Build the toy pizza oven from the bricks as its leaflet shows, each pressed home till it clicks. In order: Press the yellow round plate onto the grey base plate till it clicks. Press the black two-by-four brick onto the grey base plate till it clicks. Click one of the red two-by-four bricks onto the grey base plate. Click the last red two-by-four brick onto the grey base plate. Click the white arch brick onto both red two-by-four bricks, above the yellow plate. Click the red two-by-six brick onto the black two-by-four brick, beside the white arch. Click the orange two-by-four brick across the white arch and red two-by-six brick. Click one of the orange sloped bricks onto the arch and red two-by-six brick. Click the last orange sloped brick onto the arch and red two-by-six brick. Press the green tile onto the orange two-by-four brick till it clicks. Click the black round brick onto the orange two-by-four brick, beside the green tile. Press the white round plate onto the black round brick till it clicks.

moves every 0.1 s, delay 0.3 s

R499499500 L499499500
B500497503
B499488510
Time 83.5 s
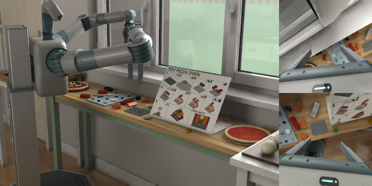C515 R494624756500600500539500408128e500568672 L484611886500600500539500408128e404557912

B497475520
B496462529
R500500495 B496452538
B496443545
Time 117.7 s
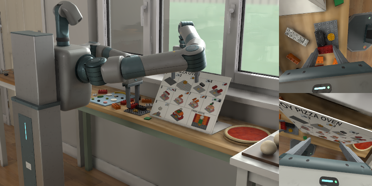C515 R559617729500600500580500440128e556572647 L490669785500600500434500425062e425593840

hold
hold
L498503500500500501510
L498503500500500501508
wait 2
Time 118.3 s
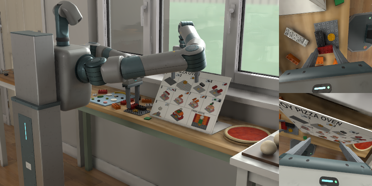C515 R559617729500600500580500440128e556572647 L490670785501600500434501425062e425594840

L499490499
L499474499
L499469500
L499477500
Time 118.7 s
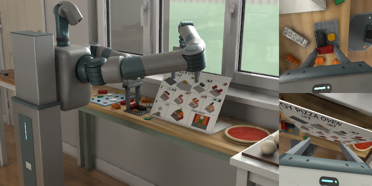C515 R559617729500600500580500440128e556572647 L490671785500600500434500425070e426595840

L499492500500500500472
L499504500
L499510500
L499514500
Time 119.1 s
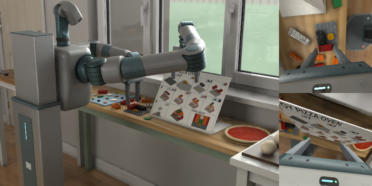C515 R559617729500600500580500440128e556572647 L490664785500600500434500425070e425590840

L499516500
L499517500
L499518500
L499518500
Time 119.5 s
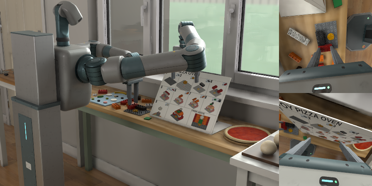C515 R559617729500600500580500440128e556572647 L490666785500600500434500425042e426592840

hold
hold
hold
L498496501e499494501
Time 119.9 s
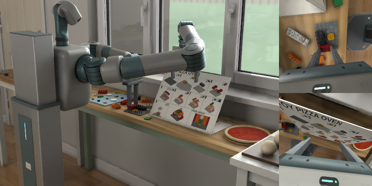C515 R558616729500600500580500441128e556572647 L490667785500600500434500425042e426593840

L497478504500501500500
L488469519500503500500
L478464535500506499500
L468475550500509499500
L464486557500512500535
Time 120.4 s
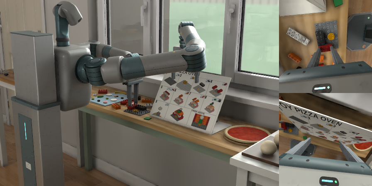C515 R559617729500600500580500440128e556573647 L490665785499600500433500425042e426592840

L464494561500514500500
L464498561500515501500e444500522
L463499561500516500500e443499519
L463500561500516500500
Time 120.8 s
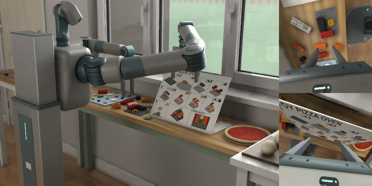C515 R558616729500600500580500440128e556572647 L481657801500600500426500433072e412586847

L463501561500516500500
L463500561500515500500
L463501561501515500500
L463501561501515500500
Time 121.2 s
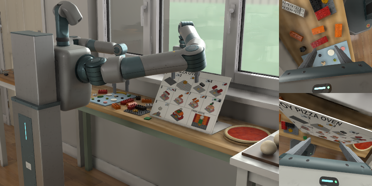C515 R559617729500600500580500440128e556572647 L470657820500600500415500447077e394586854

L464501561501515500500e457500503
L464501561501515500500
L464501562501515500500
L464501562500516500500
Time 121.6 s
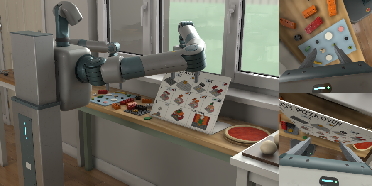C515 R559617729500600500580500440128e556572647 L458657840500600500408500462077e376588857

L463505561500516500500e470504500
L464509559500515500500e475505499
L470513549501513500500e482506499
L477517537501511500500e488508500
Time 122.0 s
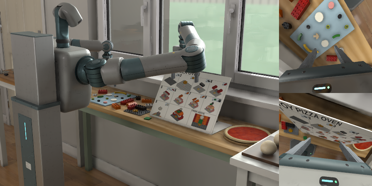C515 R559617729500600500580500440128e556573648 L447658860500600499402500478077e363588858

L487513522
hold
L498501503501501500500
hold
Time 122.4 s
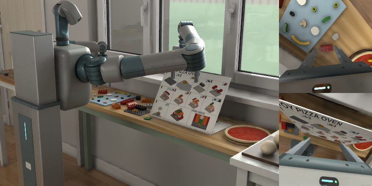C515 R558617729500600500580500440128e556572647 L438662876500600499400500492077e355590857

L499499499
hold
hold
hold
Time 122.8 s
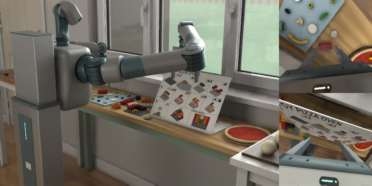C515 R558617729500600500580500440128e556572647 L437663877500600500400500494077e354591857

L500499498
hold
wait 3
L500510499
L500520498
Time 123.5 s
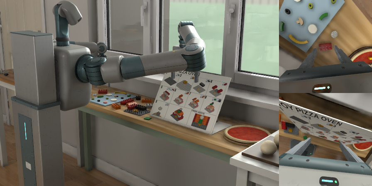C515 R559617729500600500580500440128e556572647 L437663877500600500400500494077e354591857

L500526498
L499522499
L499515500
hold
hold
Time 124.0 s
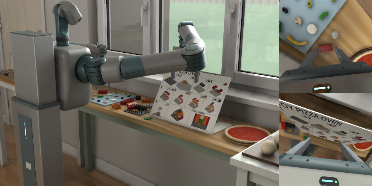C515 R559617729500600500580500440128e556572647 L437668877500600500400500494077e355593857

L500500499
L500500499500500500473
hold
hold
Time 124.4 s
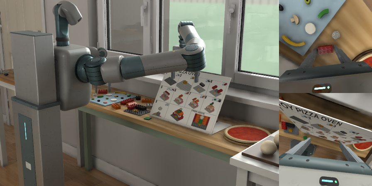C515 R558617729500600500580500440128e556572647 L437672877500600500400500494077e355595857

hold
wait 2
L499487499
L501475496
L509463485500498500500
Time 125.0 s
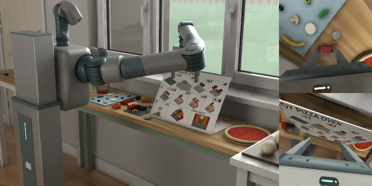C515 R559617729500600500580500440128e556572647 L437672877500600500400500494062e355595857

Re500499502 L519460471500496500500e515481502
L529467456500492500500
L535476447500490500500
L537487442500488500500
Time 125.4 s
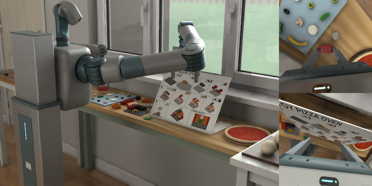C515 R558617729500600500580500440128e556572647 L439665875500600500400500493062e355593857

L539493440500487500500
L539497440499487500500e546496499
L539498439499487500500
L539499440499487500500
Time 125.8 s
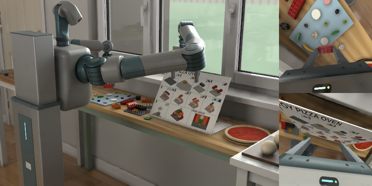C515 R559617729500600500580500440128e556572647 L450658858500600500402500482062e363588858

L539499440500487500500
L539499440500487500500
L539499440500487499500
L539499440499487499500e555498486
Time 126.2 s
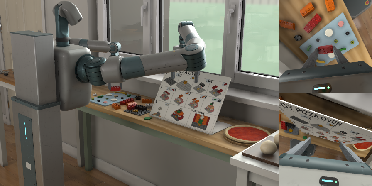C515 R559617729500600500580500440128e556572647 L462657839500600500405500468062e377587857

L539499440499487499500e556497483
L538499440499487500500e559497479
L539499440500488500500
L538499440500488500500
